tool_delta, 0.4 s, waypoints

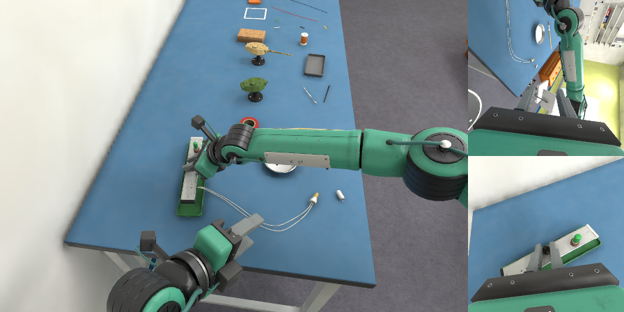R -141 663 491, -67 70 26, 36 -1 93, 16. L 12 490 216, 63 45 64, 32 -89 32, 45. Camera 727, -2 79 61, 100 3 0

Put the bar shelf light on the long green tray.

R488500510500500500484 L499500499500501500500
